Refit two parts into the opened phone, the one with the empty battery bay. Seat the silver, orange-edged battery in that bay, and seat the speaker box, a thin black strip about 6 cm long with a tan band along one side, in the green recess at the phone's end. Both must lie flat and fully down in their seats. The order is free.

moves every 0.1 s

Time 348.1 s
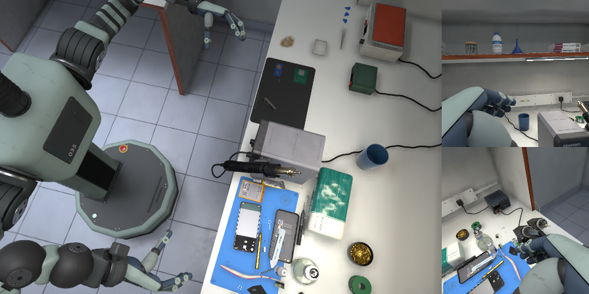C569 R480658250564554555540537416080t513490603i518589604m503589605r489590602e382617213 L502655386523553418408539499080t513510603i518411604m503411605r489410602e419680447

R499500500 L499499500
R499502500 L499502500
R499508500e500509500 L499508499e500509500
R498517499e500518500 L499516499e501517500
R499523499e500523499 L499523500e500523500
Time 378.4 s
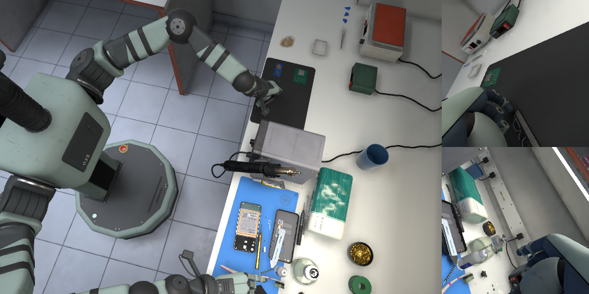C569 R519697234544589487589459520060t513490603i512587604m505537562r492534555e410641219 L546733384500600500419500441040t512497597i512424598m505464562r492466555e473652396

Lt500493500i501507500m500500498r500500498
Lt500492500i501508500m500500497
L498503500i501508499r500500497
Lm500500497
L498504501m500500497r500500498
Lr500500498
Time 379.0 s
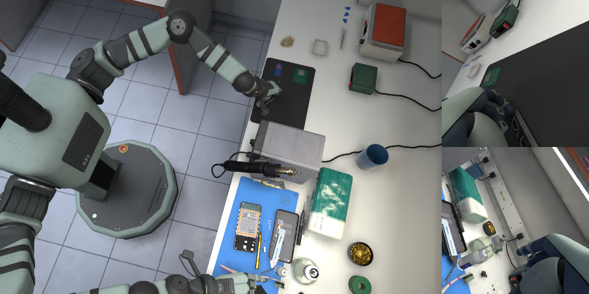C569 R519697234544589487589459520060t513490603i512587604m505537562r492534555e410641219 L546733384500600500419500441034t512493595i512428596m505463558r492466552e473653396

L498502501m500500497r500500498
L498500500r500500498
L499497500
L499493500m500500498r500499498
L499489501
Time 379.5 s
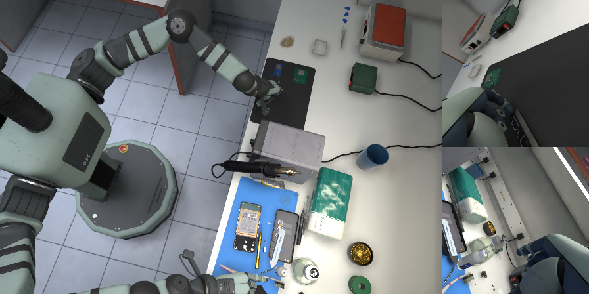C569 R519697234544589487589459520060t513490603i512587604m505537562r492534555e410641219 L546732384499600500419499441034t512493596i513428597m505463555r492466549e473652396

L498488501
L498491500m500499499r500499498
L499496500
hold
hold
hold
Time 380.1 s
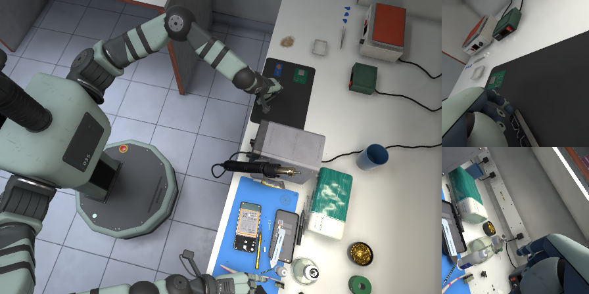C569 R519697234544589487589459520060t513490603i512587604m505537562r492534555e410641219 L546729384499600500419499442035t512493596i513429597m505462553r492464547e472650396

L494496501500501499500
L488491500500502497500e495496512
L478483495500504492500
L470476487500506487500
L464471478500507482500
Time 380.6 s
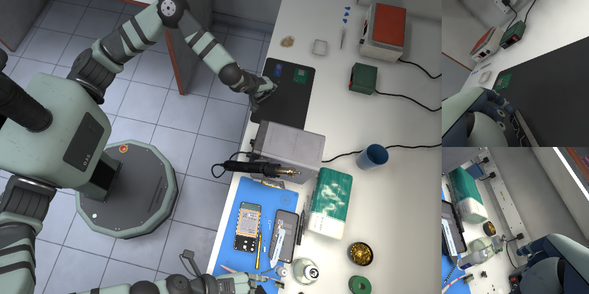C569 R519697234544589487589459520060t513490603i512587604m505537562r492534555e410641219 L538723382511599500416509446035t512493596i513429597m505462553r492464547e466645404

L462469469500508479500
L464470462500510482500e489474488
L467471458499510487500e487466471
L469472457499510493500e485465466
L470474456499510497500
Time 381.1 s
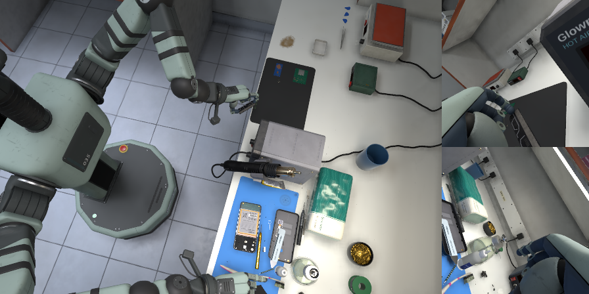C569 R519697234544589487589459520060t513490603i512587604m505537562r492534555e410641219 L521706361538592494414533461035t512493596i513429597m505462553r492464547e458629397

L471475454498510500500
L472477454498510501500
L474479452499510502500
L475481451499510502500
L476483449498510501500
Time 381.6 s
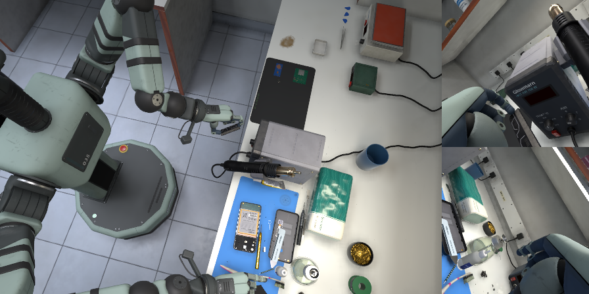C569 R519697234544589487589459520060t513490603i512587604m505537562r492534555e410641219 L506695335535592485408531477035t512493596i513429597m505462553r492464547e450619383

L478486448497510501500e493495474
L480491446497510501500e497499472
L484496445497510500500e499502468
L490504445497509500500e503507464
L497512448498508500500e508513463
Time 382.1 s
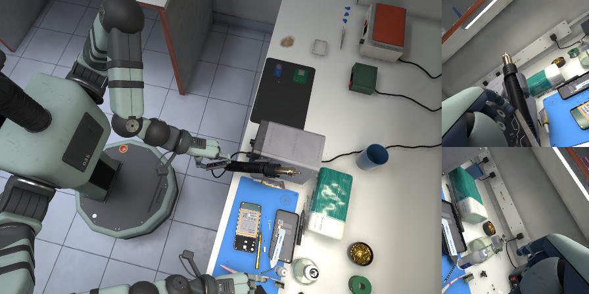C569 R519697234544589487589459520060t513490603i512587604m505537562r492534555e410641219 L497691305531592475405530492035t512493596i513429597m505462553r492464547e448618366

L507522455500508500500
L517531463502508500500
L527538473506507504500
L534539482510506508500
L537538490513505511500e524537485
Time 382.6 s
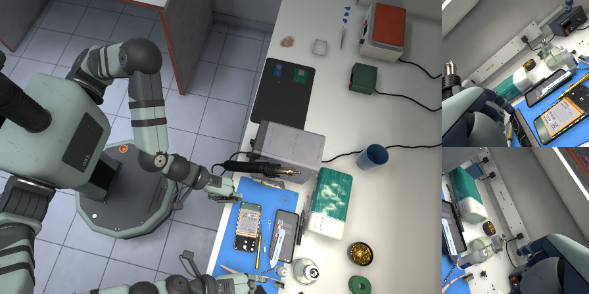C569 R519697234544589487589459520060t513490603i512587604m505537562r492534555e410641219 L508709286521596480403523507035t512493596i513429597m505462553r492464547e457631351

L536535496514504513500
L531529500512504511500
L526522502508503508500
L520517503505502506500
L516514503503501504500
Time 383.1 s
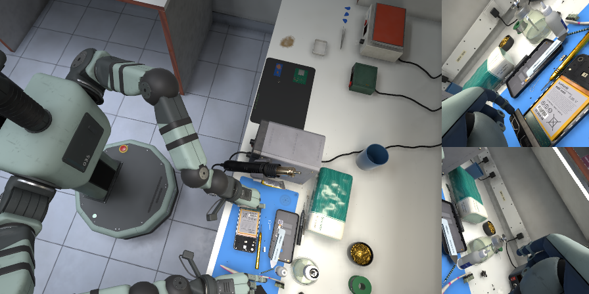C569 R519697234544589488589459520060t513490603i512587604m505537562r492534555e410641219 L523724285502600498401502516035t512493596i513429597m505462553r492464547e464647343

L512510502502501502500
L507506502501501501500
L503503502
L500500501500500500500
L499499501
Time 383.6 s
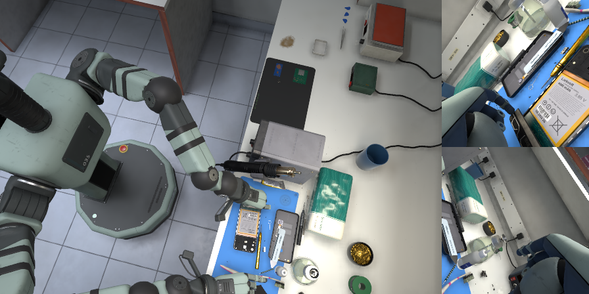C569 R519697234544589488589459520060t513490603i512587604m505537562r492534555e410641219 L527727286499600500401499517035t512493596i513429597m505462553r492464547e465651341

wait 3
L500499502
hold
hold
L499500502
hold
hold
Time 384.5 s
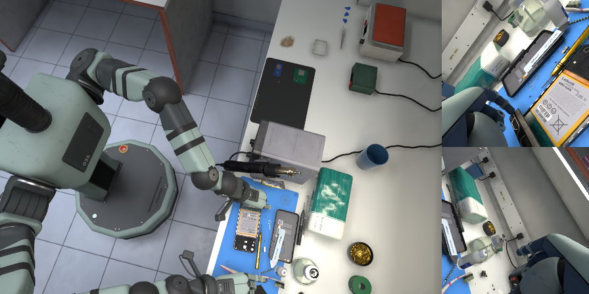C569 R519697234544589488589459520060t513490603i512587604m505537562r492534555e410641219 L527727286499600500401499517035t512493596i513429597m505462553r492464547e465651342

L498502500
L497505499500501500500
L496506498
L497506499500501500500
L498506500
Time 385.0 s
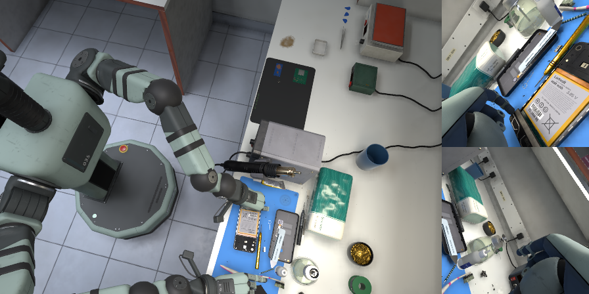C569 R519697234544589488589459520060t513490603i512587604m505537562r492534555e410641219 L526730285499600500402499518035t512493596i513429597m505462553r492464547e465653341

L499506501
L499505502
L499504502
Lt501494500m500500499r500499500
hold
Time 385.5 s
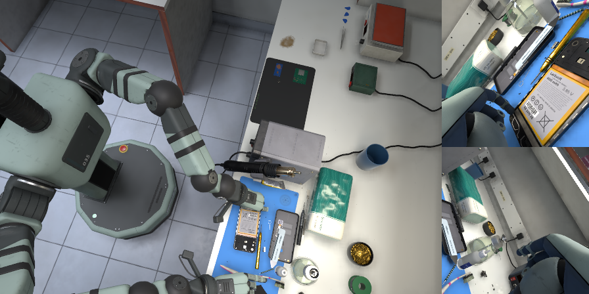C569 R519697234544589488589459520060t513490603i512587604m505537562r492534555e410641219 L526732285499600500402499518035t512493596i513429597m505462553r492464547e465654341

hold
L499500501t500497500i500503500
L499499501t499500500i499500500m500500501r500501500
L499498501t500501501i500499501
L499497501t500501502i500499502
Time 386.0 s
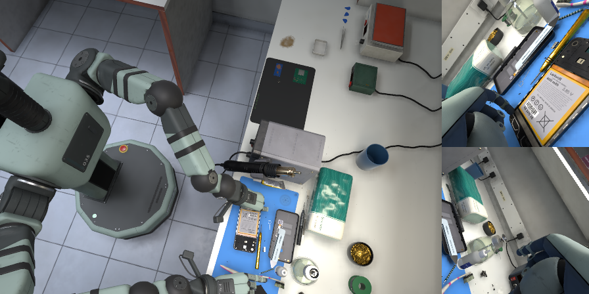C569 R519697234544589488589459520060t513490603i512587604m505537562r492534555e410641219 L526732285499600500402499518035t512493596i512429597m505462553r492464547e465654341

L499495501t500502502i500498502
L499492500t500499500i501500500
L498484498498500498500t500503503i500496503m500501502r500501502
L497475494496500495500t500507506i500492507m500500505r500501504
L494468489494500492500t502511507i500489507m500501506r500501506
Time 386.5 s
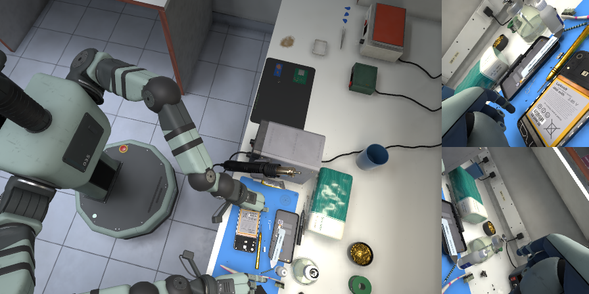C569 R519697234544589488589459520060t513490603i512587604m505537562r492534555e410641219 L525725283502600498402503518041t512497600i512423602m505463555r492465548e464650341

L493465485493500491500t502511504i500492503m500500505r500500505
L494471487493500492500t500508500i500493499m500500504r500500505
L495481491495500494500t499506499i500496499m500500503
L498490496497500497500
hold
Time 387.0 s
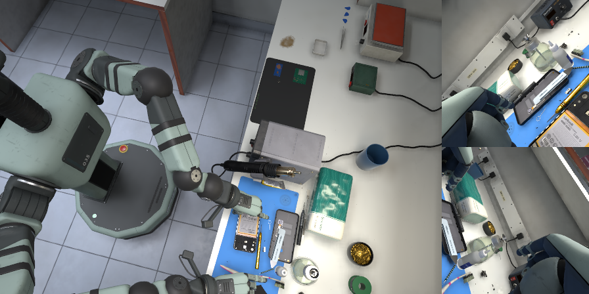C569 R519697234544589488589459520060t513490603i512587604m505537562r492534555e410641219 L523713277515598488403517517059t513510603i512412604m505463562r492466555e461643342

L499499501
hold
hold
hold
hold
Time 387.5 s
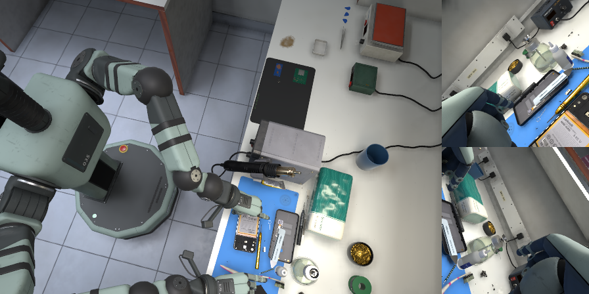C569 R519697234544589488589459520060t513490603i512587604m505537562r492534555e410641219 L523713276515598488403517517061t513511603i512411604m505463562r492466555e461643342

hold
hold
hold
hold
hold
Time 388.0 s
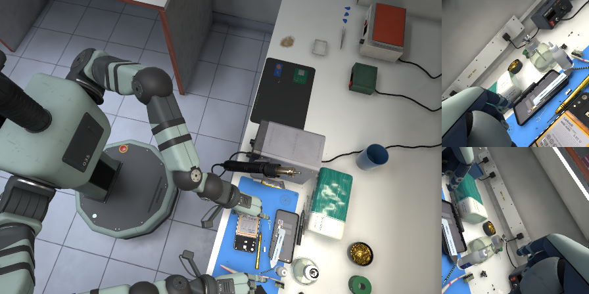C569 R519697234544589488589459520060t513490603i512587604m505537562r492534555e410641219 L523713276515598488403517517061t513511603i512411604m505463562r492466555e461643342

done
